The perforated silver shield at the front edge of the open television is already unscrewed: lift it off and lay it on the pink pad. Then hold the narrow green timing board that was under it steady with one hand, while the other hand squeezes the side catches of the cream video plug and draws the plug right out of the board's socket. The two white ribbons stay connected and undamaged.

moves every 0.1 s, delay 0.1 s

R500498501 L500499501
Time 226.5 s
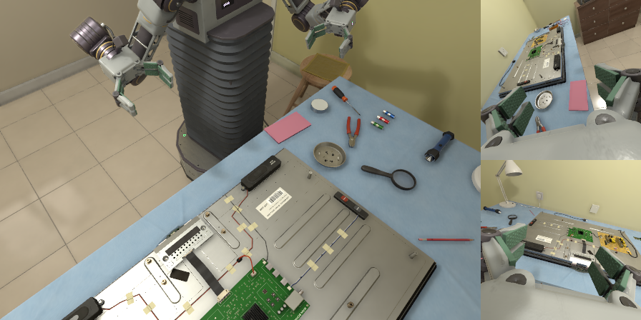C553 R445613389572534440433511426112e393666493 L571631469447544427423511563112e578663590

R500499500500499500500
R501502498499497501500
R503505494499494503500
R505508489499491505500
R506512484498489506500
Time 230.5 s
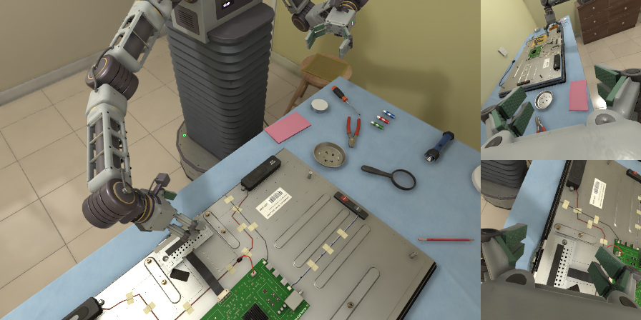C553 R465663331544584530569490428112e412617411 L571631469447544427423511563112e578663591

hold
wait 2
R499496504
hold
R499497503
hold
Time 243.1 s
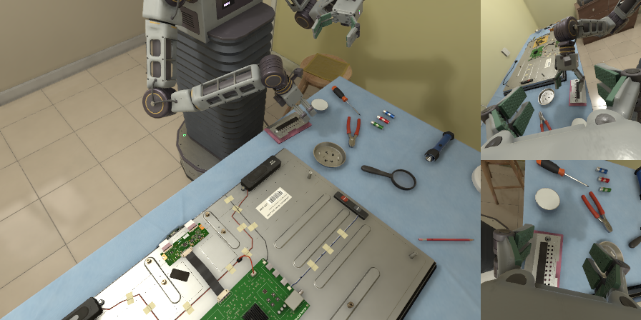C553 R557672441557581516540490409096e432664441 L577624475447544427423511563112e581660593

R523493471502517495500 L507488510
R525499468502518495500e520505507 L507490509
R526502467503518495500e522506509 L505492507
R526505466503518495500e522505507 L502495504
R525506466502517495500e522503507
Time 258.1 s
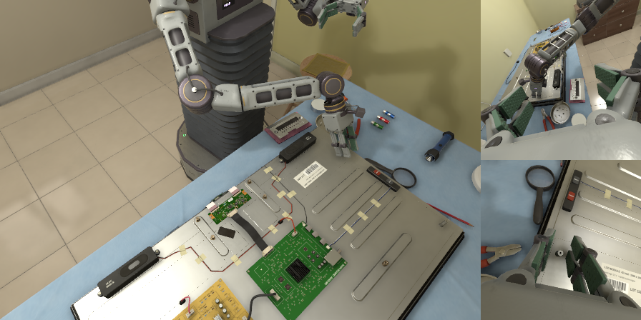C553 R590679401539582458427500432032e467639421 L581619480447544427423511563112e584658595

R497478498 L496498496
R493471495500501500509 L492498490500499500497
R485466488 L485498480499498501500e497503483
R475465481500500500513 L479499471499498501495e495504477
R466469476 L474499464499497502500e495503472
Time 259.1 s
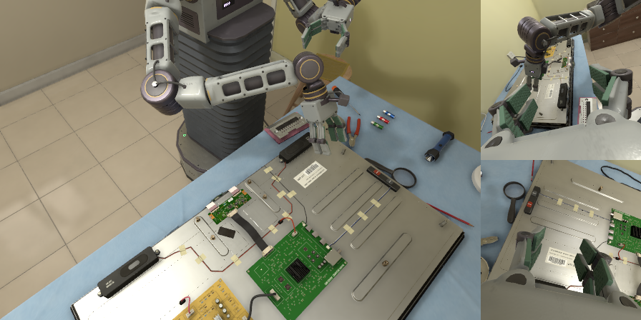C553 R564651383539581457426500433065e446628410 L561620450451540423418509557101e580660574

R458478476 L471498457498496503500
R458478476500501500508 L471499458499496502500
R458478475 L471499458499496502500e483497465
R458478475501501500508 L472499458498496502495e480497465
R458478475 L472499458498496503500e480495467
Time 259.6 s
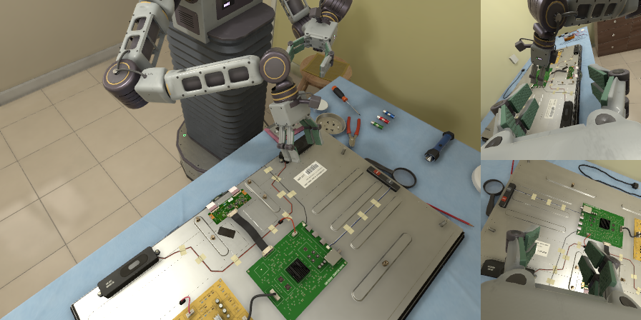C553 R540640368538582457425500434083e424619408 L545620425454536419414506551096e573658555

R459477476500501500508 L472499458498496503497e480493467
R459477476 L471499458499496502500e478491467
R458477476500501501508 L471499458499496502500e477489468
R458477475 L471498458498496502500e477487469
R459478476500500500507 L471499458498496503495e484482470
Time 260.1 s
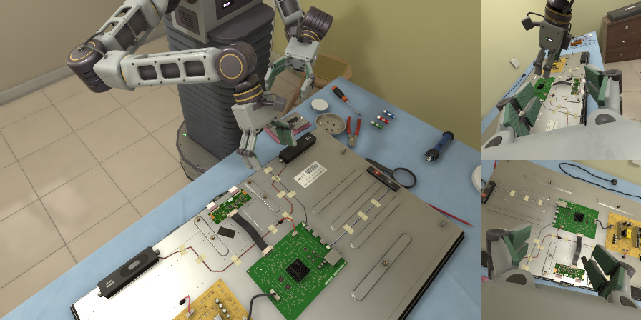C553 R517628354537582456424500435104e405606411 L530621401458533415411504546089e562654537

R463480479 L469499458499497503500e497473471
R469482483500501500500 L470499459499497502500e503466472
R478487488 L474499464499497502500e502466474
R487491493 L478499470499497502497e498469477
R494496499 L485500480e497477484
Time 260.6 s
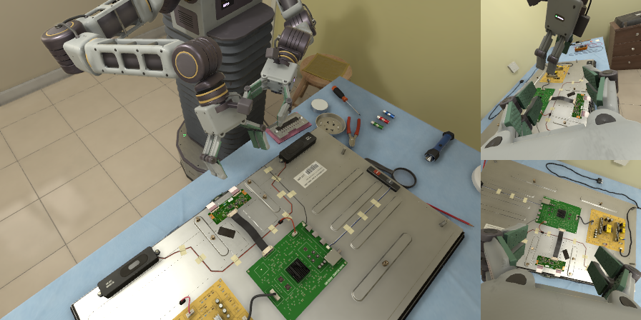C553 R501620343537582456424500435110e394595416 L515621378462530413408501540082e559640521

L492499489499498501500e497485490
R500498502 L497498496
hold
hold
hold
hold
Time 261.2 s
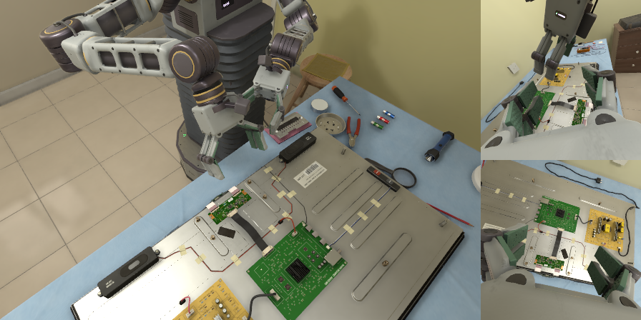C553 R500620343537582456424500436110e393595417 L512622372463529411408500538081e558633517

hold
R500498503 L502498503
hold
hold
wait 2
R499500501e503506498 L499500502e499500498
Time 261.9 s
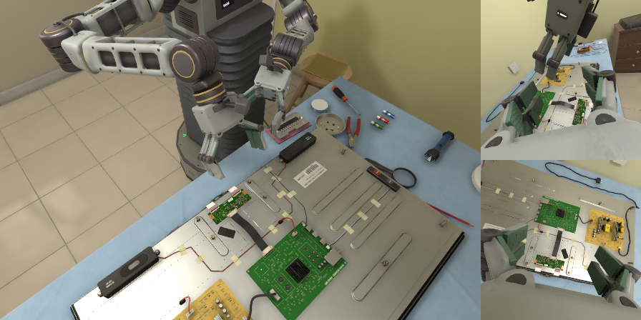C553 R500620343537582456424500436110e393594417 L512622373464529411408500538081e558633517

R500505501e503511498 L500505502e499505498
R500512502e503517498 L500511502e499511498
R500516502e502521499 L500516501e498516498
R500520502e502523499 L500520501e498519498
R500522501e501523499 L500523502e498521499
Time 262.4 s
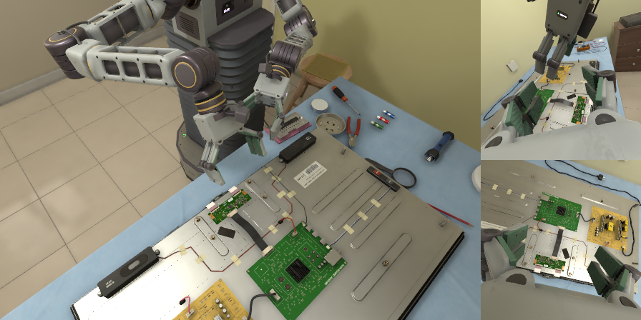C553 R500627343537582456424500436110e393600417 L512628373464529411408500538081e558638517

R499521501e501523499 L500522502e498520499
R499518502e502522499 L499518502e498518498
R500518502e502522499 L499517502e498518498
R500516502e503523498 L499516502e499518498
R500518502e503525498 L500519502e499519498
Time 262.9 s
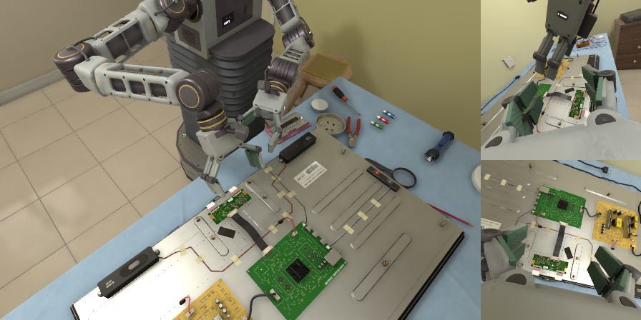C553 R500639343537582456424500436110e392611417 L512641373464529411408500538081e558650517

R500520502e503525498 L500520502e498520499
R500518501e503523498 L500518502e498518498
R500516501e502521499 L500517502e499517498
R500517502e502522499 L500518502e499518498
R500518502e502524499 L500518501e498519498
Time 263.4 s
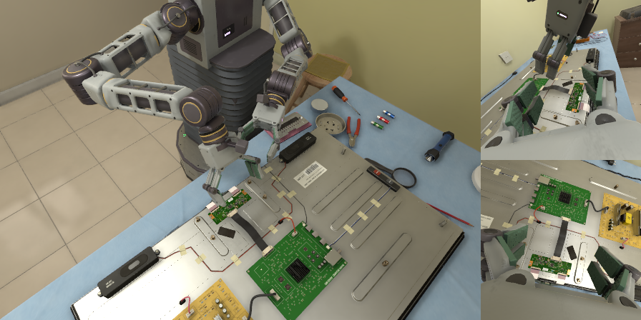C553 R500650343537582456424500436110e393622417 L512652373464529411408500538081e558662517

R500519501e502524499 L499518501e498519498
R500518501e502524499 L499518502e498519498
R500518501e502524499 L500518502e499519499
R500519502e502523499 L500518502e499519498
R500516502e502524499 L500517502e499519498
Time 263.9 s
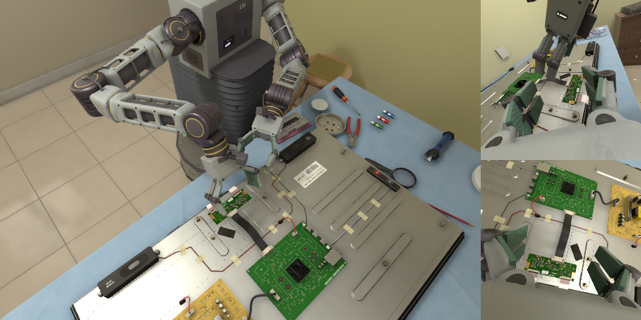C553 R500662343537582456424500435110e393634417 L512664373464529411408500538081e558673517

R499512501e503524498 L500512501e499516497
R499507501e503517498 L500506501e499509497
Le498502498
hold
hold
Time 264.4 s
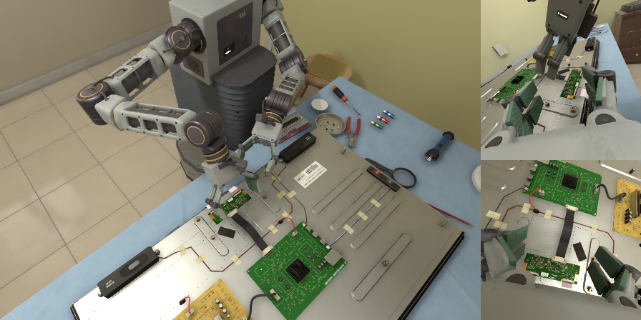C553 R500667343537582456424500435110e393642417 L512669373463528411408500538081e559681517

hold
R500499501
hold
hold
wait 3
L499498502e506492498
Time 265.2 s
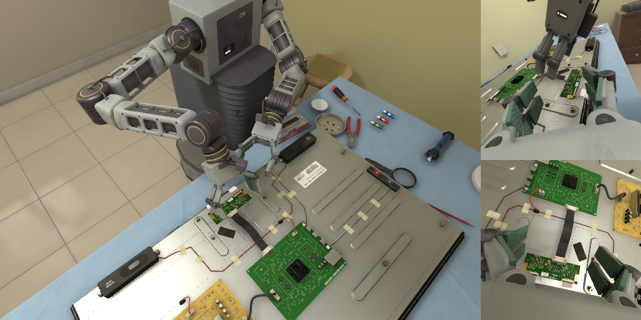C553 R500667343537582456424500436110e393642417 L512669373464529411408500538081e558680517

L498498502e512486498
Le512484497
L499499502e511484497
L499500502500501500500e511484498
R500498501500500500460 L499500502500501500460e509485498
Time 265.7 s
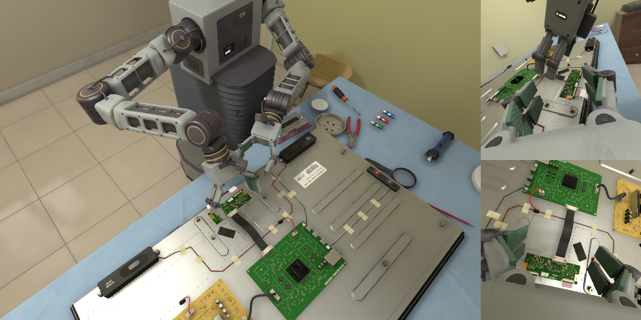C553 R500667343537582456424500436110e393642417 L512669373464528411407500538081e564674517

R500498501500500500460 L499501499500500500460e505485496
R500498502499500500460 L497503495500500500460e498488494
R499499502499500500460 L496506492500500500460e492492492
R499499501500500500464 L496507491500500499460
R499501500 L496507490500500500473
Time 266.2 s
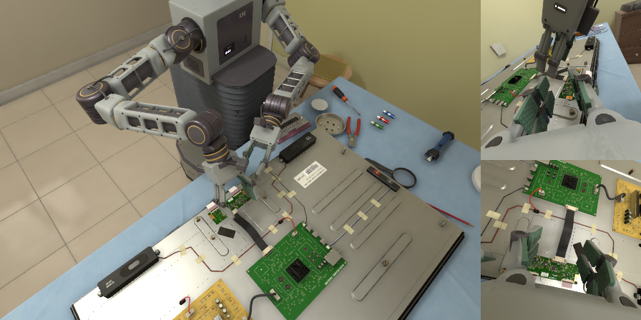C553 R500667343537582456424499436063e393642417 L511671370464528411407500538027e566668515

R498504500 L496508490
R497507499 L497508490
R497509499 L496508490
R496510499 L497509492
R496509498 L497510495
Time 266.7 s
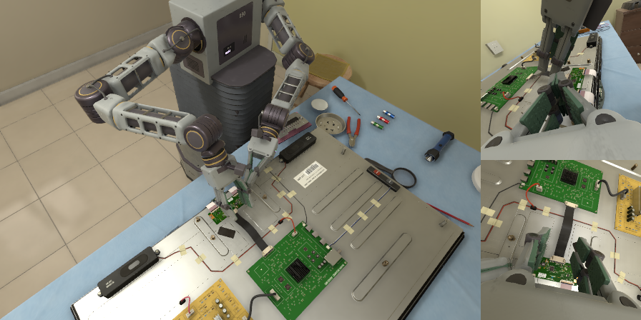C553 R499671342537582456424500435049e392641417 L510676363464528411407500538000e559666511

R497508499 L498510497500499500500
R499508500 L498509498
R500507501 L499508500
R500506501 L498505501e496497497
R500505502 L499506501e497495497
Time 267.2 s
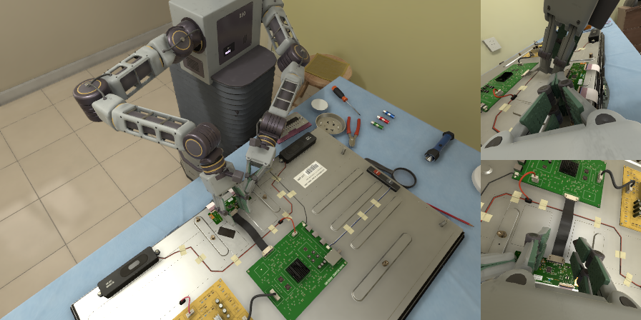C553 R498677341537582456424500435049e391641418 L509682360464528411407500537000e555667509

R499506501 L499508501e497496498
hold
R500501500 L499508501
hold
hold
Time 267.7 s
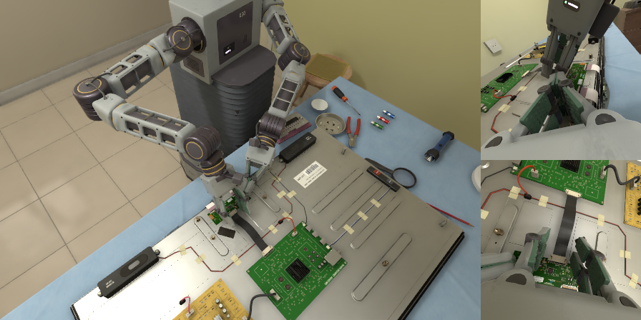C553 R498679341537582456424500435049e391641418 L509682360464527410407500537000e555665509

hold
hold
R500499500
R500499499
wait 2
R499499500
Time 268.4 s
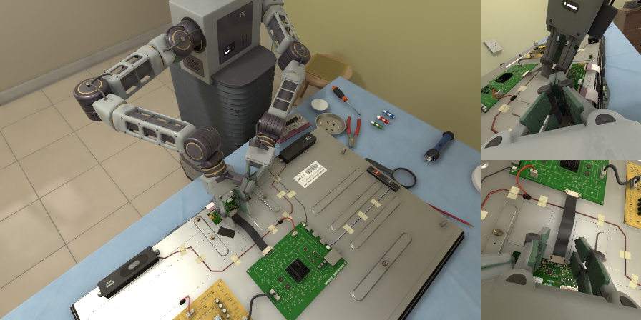C553 R498679341537582456424500435049e391641418 L509682360464527410407500537000e555665509

R498499500
R498499500
hold
hold
R500499500500500500482
hold
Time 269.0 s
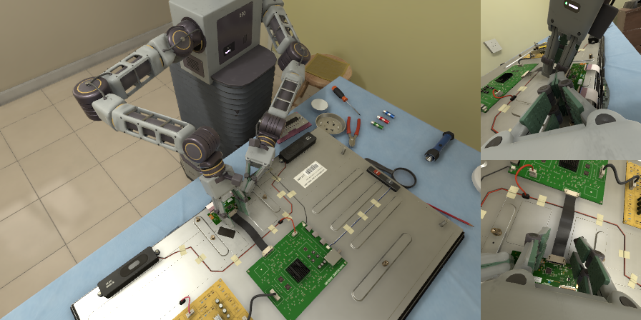C553 R497679341537582456424500435049e390641418 L509682360464527410407500537000e555665509

hold
hold
hold
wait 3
R500498500
R501498499
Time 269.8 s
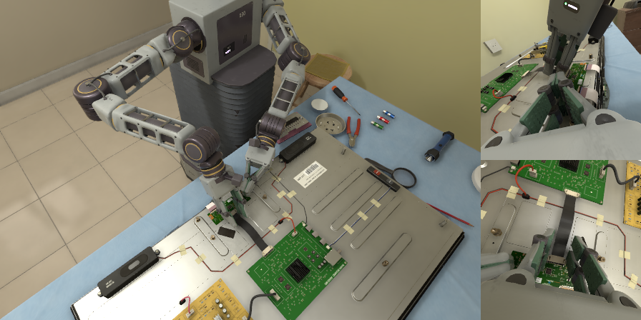C553 R497679340537582456424500435034e391641418 L509682360464526410407500537000e555665509

R502498497
R503498497 L499508502
hold
hold
R501498498
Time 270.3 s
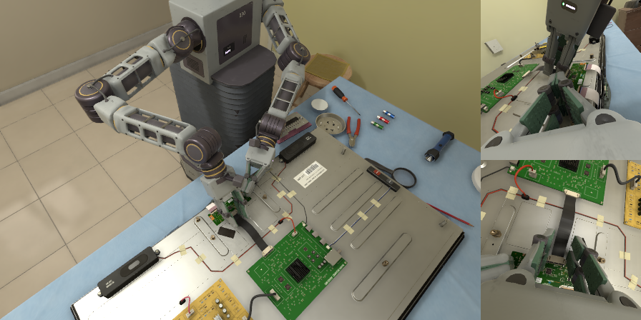C553 R498679340536582457424500436034e392642418 L509682360465526410407501537000e555665509

hold
hold
R501498498499500499493
hold
hold
hold
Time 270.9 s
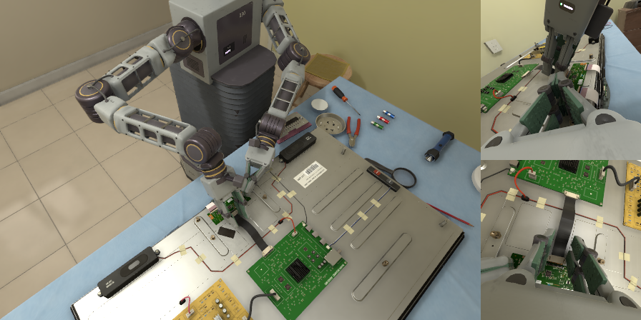C553 R498679339537582456424500435033e392642418 L509682360465526410407500537000e555665509

hold
hold
R500499501
hold
R501499499
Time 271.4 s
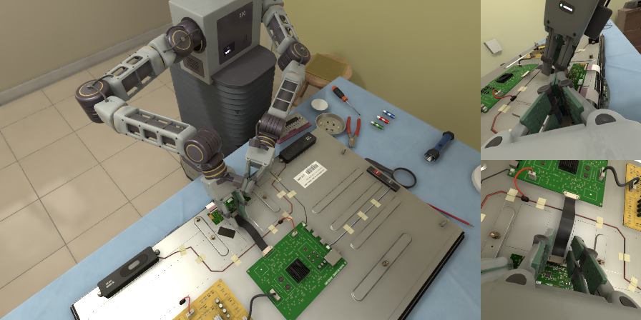C553 R498679339537582456424500435032e392642418 L509682360465526410407500537000e555665509

R503499497
R504499495
R504499495
R504500496
R503501497
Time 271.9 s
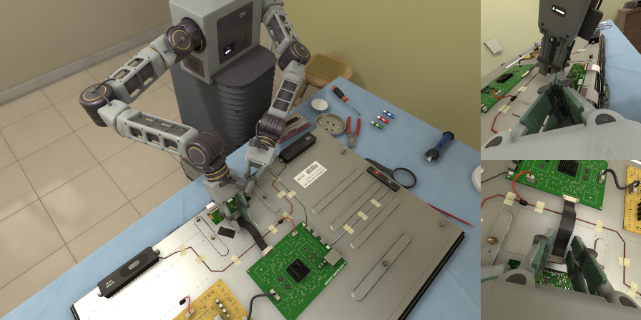C553 R500679337537582456424500435032e394645416 L509682360465526410407500537000e555665509

hold
R500501499500500500514
hold
hold
hold
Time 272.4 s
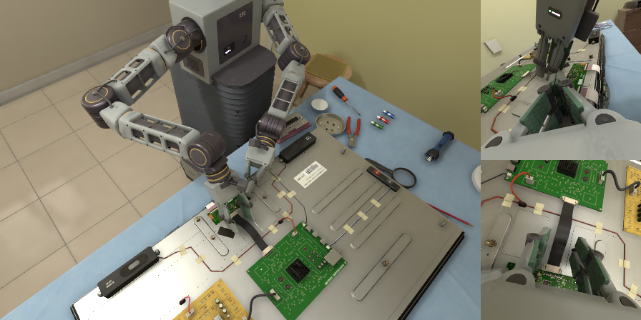C553 R500679336537582456424500436046e395646415 L509682360465526410407500537000e555665509

hold
hold
L500503503
L501498505
R501500501 L503490508
L506482512501500500510
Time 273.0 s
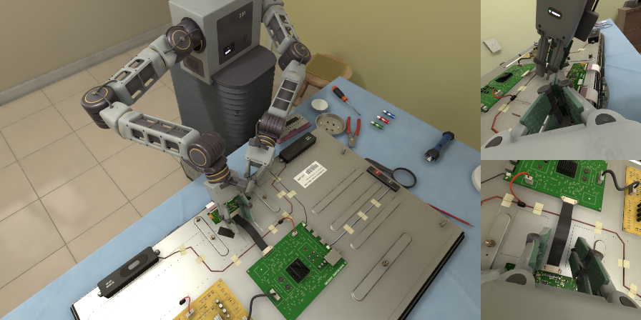C553 R500680336537582456423500436046e395646416 L509681361465528411407500537000e556665509

R501500502 L510478522502499500508
L515478531502498500514
L520477538503498501500
R500499501 L521477541504498501516
R500495501 L521476542503498501500
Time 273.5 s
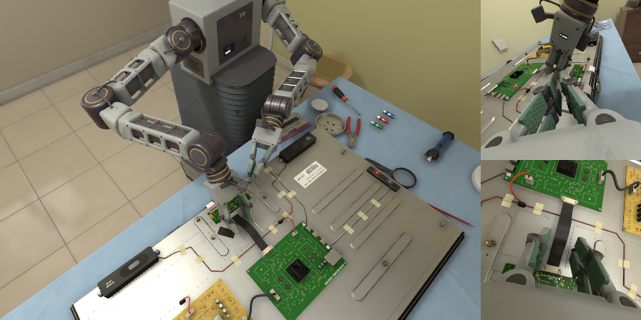C553 R500680336537582456423500436047e395646415 L515672373467531411406498535015e571666517

R500489501 L521476543503498501507e533496526
R502481503 L521476543504499501500
R504477505 L521476543504499501507
R511478509 L521477543504498501500
R519480514 L521477543504498501507
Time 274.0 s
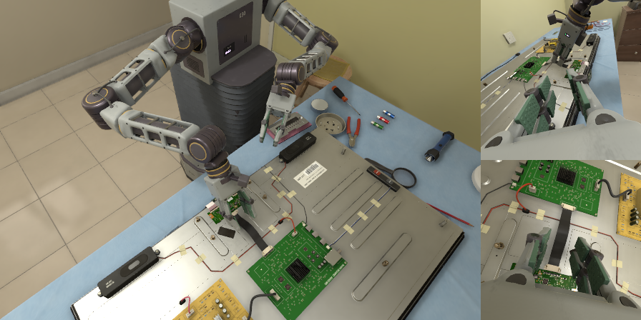C553 R501673337537582456424500436047e396646415 L527659397469537412405494531038e589665533

R529480521500499500500 L521477543504498501500
R536479527499499500497 L521477543504498501507
R540481530 L521478543504498501500e520488529
R542484530500499500500 L521479544504498501507e519486530
R542488530 L521479544504499501500
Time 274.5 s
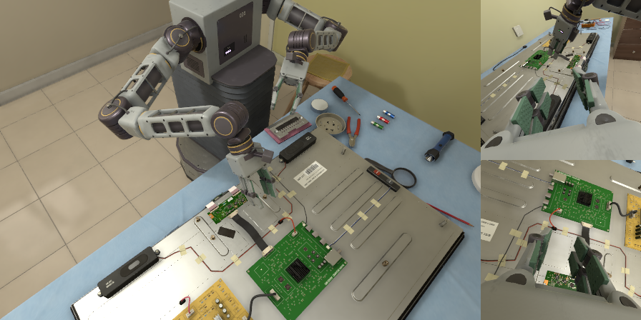C553 R518663349537582456424500435044e410653409 L538647420473542413404490525052e601661549

R542492531 L521480543504499501507
R543495532 L522481544504498501500
R543498532499499500500 L522481545504498501508
R543498531499499500497 L521482544504498501500
R543498531 L521483544504498500508
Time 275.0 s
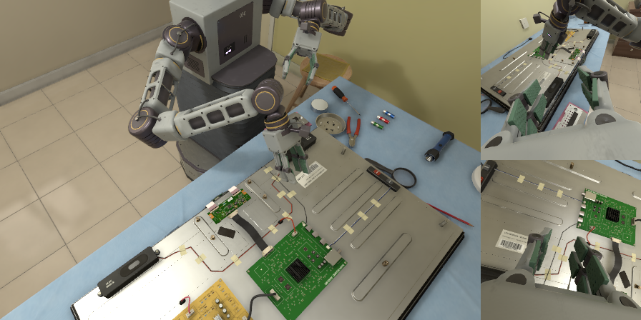C553 R541660366538582457425500434044e431659405 L550637444475547415403486521075e610656568

R542499532500499500500 L522483545504498500500
R542499532 L522483545504498501507
R543499531 L522484545505498501500
R543498531 L522484545505499501507e500490542
R542498532 L522484545504499501500
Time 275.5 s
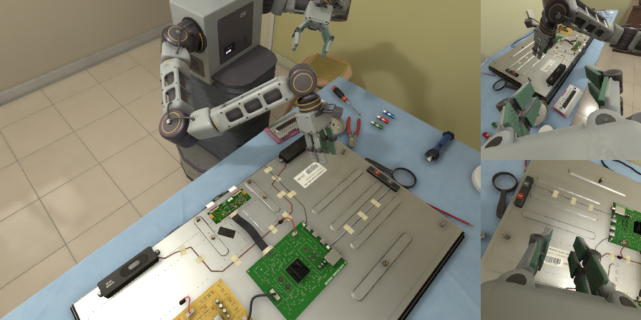C553 R565660382538582457426500433041e455660406 L562628468478553418403483515090e613651590

R542500531499499499496 L522484545504498501508
R539507529 L522484544504498501500
R534515526500499500496 L521484543504498501506
R521523516 L518486539504498501500
R507529507 L515488532504499501500
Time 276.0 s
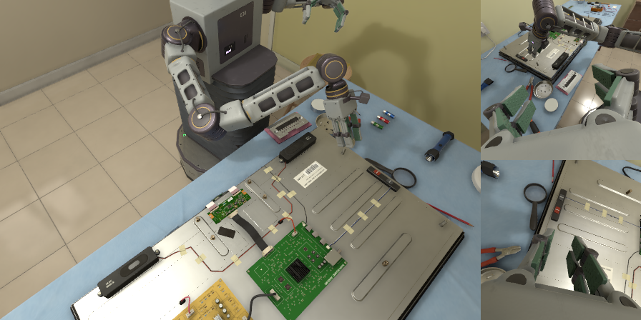C553 R588664399538582458426499432033e476660412 L574619493480557421403480510111e609646615

R499527501 L510491522
R498521499 L505493513502500500500
R499515499 L502496506
R499512500 L500497502
hold
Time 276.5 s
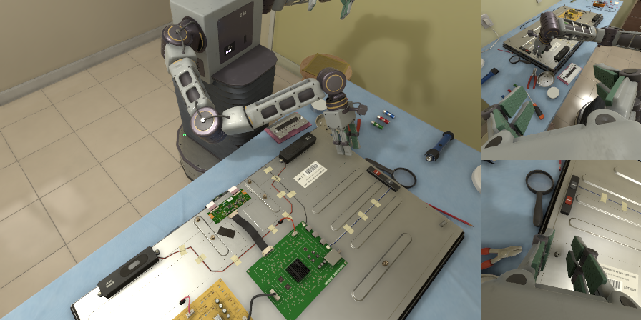C553 R590677400538582458426499432033e475665413 L579616504481560423403478508110e605644624

R498500501
hold
hold
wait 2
L498499500
R498498499 L497499499
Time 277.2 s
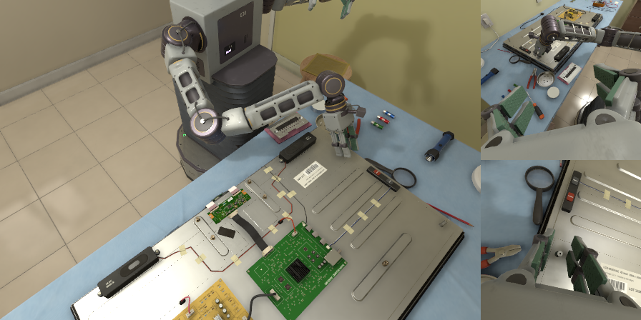C553 R590679401538582458426499432033e474666413 L579615504480560423403478508110e605644624

L497499499
hold
hold
R499499501500500500467
hold
R499499500
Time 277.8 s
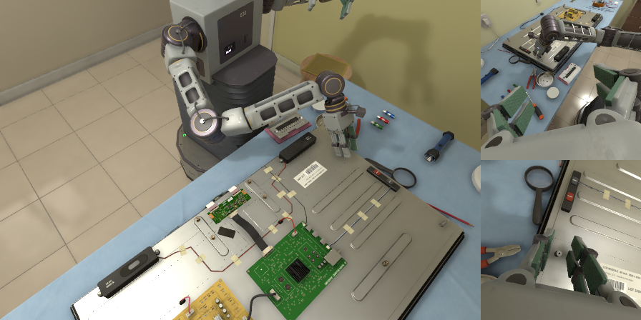C553 R590679401538582458427499432030e474666413 L579616503480560423403478508110e605644624

hold
hold
hold
hold
R497498499
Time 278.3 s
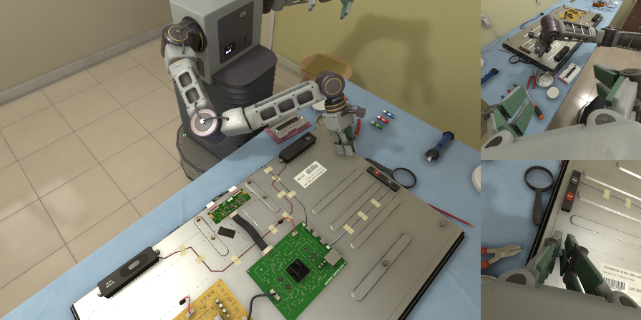C553 R590679401538582458426500433009e474666413 L579616503480560423403478508110e605644624

R496497497
R492495494
R488494490
R484492486
R482492484
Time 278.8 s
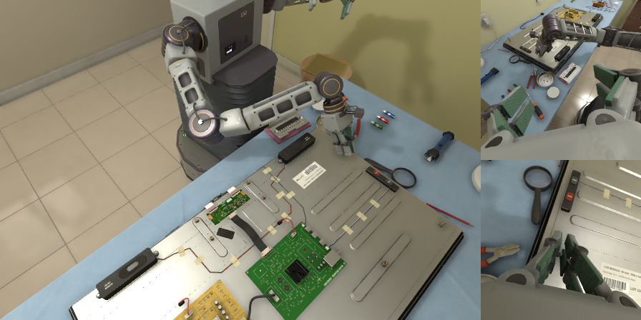C553 R588679400539582458426501433009e472667413 L579616504480560423403478508110e605644624

R482491484
R483491486
R484491487
R484491487
R484491486
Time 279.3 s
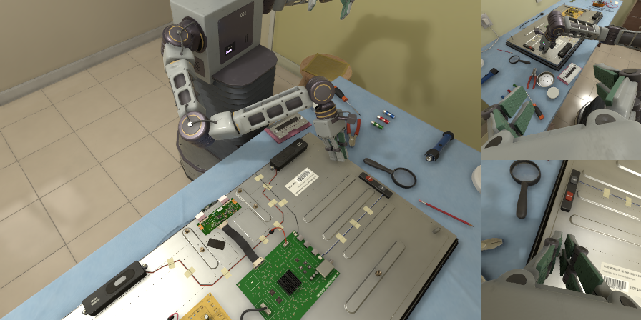C553 R581679394539582459427501432009e465667410 L579616503480560423403478508110e605644624

R483491485
R483491486
R483491486
R483491486
R483491485498501500500
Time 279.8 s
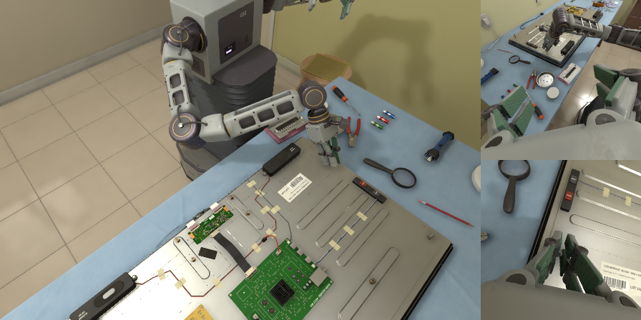C553 R574679388539583459427501432009e458667409 L579616503480560423403478508110e605644624

R483491485
R483491486
R483491486
R483492486
R483492485
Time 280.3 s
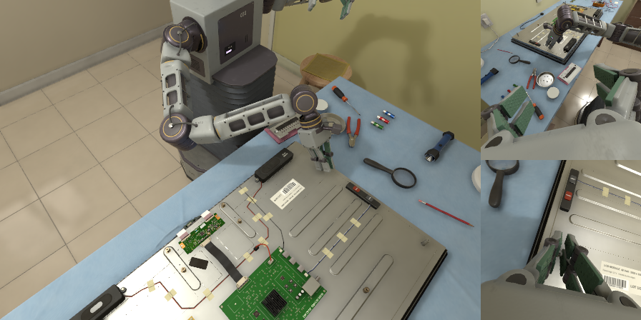C553 R567679383539582459427501431009e451666407 L579616503480560423403478508110e605644624

R483492485
R483492485
R483492485
R483492486
R483492486
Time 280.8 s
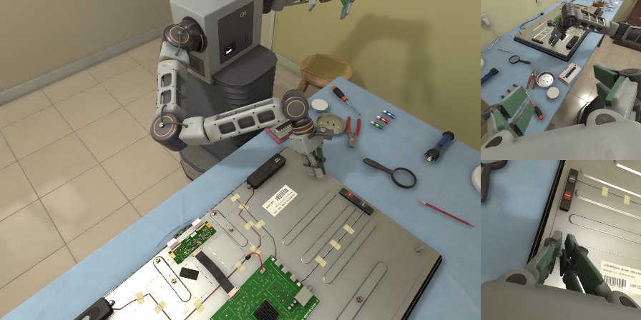C553 R561679378539582459428500431009e444665407 L579616503480560423403478508110e605644624

R486492488
R488492490
R493493494
R496495496
R498496498
